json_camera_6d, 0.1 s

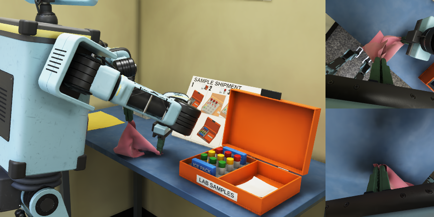R -14 172 1599, -18 93 33, -36 25 -90, 3. L -131 36 1511, 5 88 48, 95 11 -30, 2. Base. Camera 636, 2 -96 -28
{"right": {"position": [-0.014, 0.172, 1.599], "rotation": [0.915, 0.281, -0.289, -0.362, 0.254, -0.897], "gripper": 0.003}, "left": {"position": [-0.131, 0.036, 1.511], "rotation": [0.316, -0.467, 0.826, 0.948, 0.113, -0.299], "gripper": 0.002}, "base": [0.000, 0.000, 0.000]}

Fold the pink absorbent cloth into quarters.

{"right": {"position": [-0.003, 0.167, 1.598], "rotation": [0.914, 0.281, -0.291, -0.364, 0.256, -0.896], "gripper": 0.003}, "left": {"position": [-0.120, 0.046, 1.508], "rotation": [0.299, -0.469, 0.831, 0.953, 0.108, -0.283], "gripper": 0.000}, "base": [0.000, 0.000, 0.000]}
